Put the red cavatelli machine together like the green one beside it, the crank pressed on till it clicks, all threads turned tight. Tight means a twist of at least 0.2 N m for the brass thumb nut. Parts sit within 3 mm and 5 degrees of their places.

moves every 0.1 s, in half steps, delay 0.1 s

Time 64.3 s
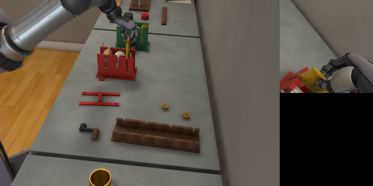C540 R491638495501600499599499487006t513530605i520548605m505549605r491536547e455569427

R498538500
R498540500e512520509
R498540502
R498540500
R498538500500502500500
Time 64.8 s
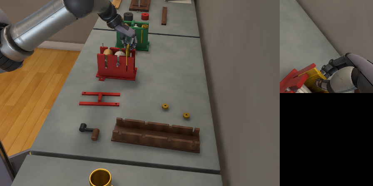C540 R491646495501600499599499488006t513530605i520548605m505549605r491536547e457572429

R496534500
R496524502
hold
hold
R498500500
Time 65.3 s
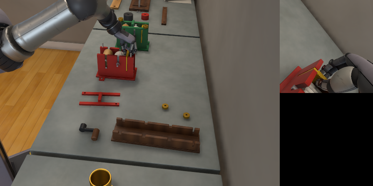C540 R491653495500600499599499487006t513530605i520548605m505549605r491536547e458575431

hold
Rt500509497
hold
Rt500507498i500497499m500497499
Rt501502500i500499500m500499500
Rt500499500i500501500m500501500
Rt500498500i500502500m500502500
Rt500497500i500503500m500503500
Rt500496500i500504500m500505500
Rt500496500i500504500m500504500r500499504
Rm500502500
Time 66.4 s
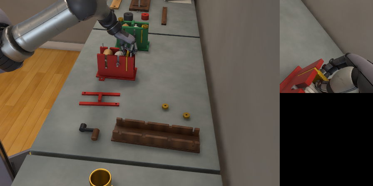C540 R491653495500600499599499487012t513527605i520551606m505552605r491536547e458575431

Rt500497500r500500505
Rr500499505
hold
R498496502t500498500r500499503
R498494502
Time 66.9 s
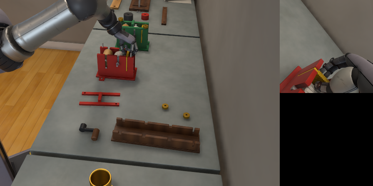C540 R491653495500600499599499487017t513525605i520554606m505554605r491534554e458575431

R498476502t500498500
R498458502500496500500t500499500
R501448510500476500500t500501500e495486472
R505450518500452500500e500494460
R505462526500430500500e505502450
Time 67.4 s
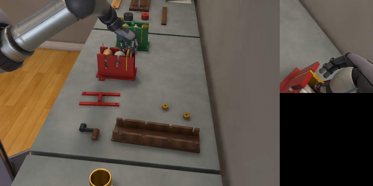C540 R491648496500600499600500490018t512523605i520554606m505554605r491534555e457573429

R501476528500414500500e509510446
R490486530500406500500e511518444
R483494525500402500500e513524445
R473498519500400500500e513530445
R465500512500400500500e513534447
